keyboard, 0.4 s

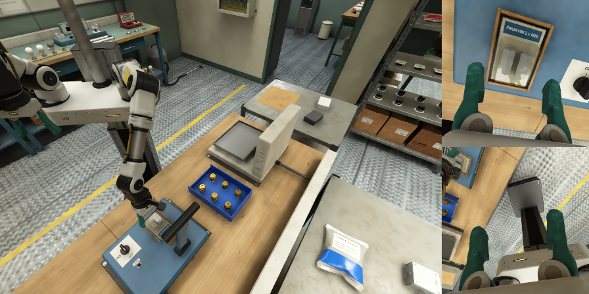R -492 368 411, 0 100 0, -99 0 -13, 72. L -256 731 344, 14 99 -10, -60 0 -80, 72. Camera 1727, 1 72 70, 100 -1 0

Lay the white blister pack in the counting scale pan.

L> d5 f38 s5
